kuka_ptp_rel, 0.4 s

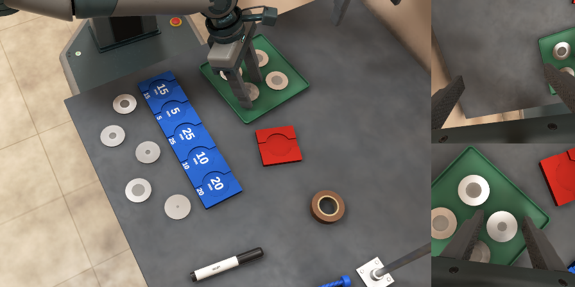R joints 73 11 -96 87 -120 62 -142, 646 97 20, 26 26 -93, 70 -71 0, 62. L joints 65 -24 52 91 -65 -115 -54, 654 325 179, 0 0 -100, 0 -100 0, 128. Torso joints 746. Camera 1079 -224 789, -40 23 -89, 43 90 4

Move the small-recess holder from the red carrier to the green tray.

R: PTP_REL {A1 1.56, A2 0.28, A3 0.70, A4 1.47, A5 1.24, A6 1.43, A7 0.43}
L: PTP_REL {A1 -0.02, A2 -0.03, A3 -0.01, A4 0.09, A5 -0.01, A6 -0.02, A7 -0.06}
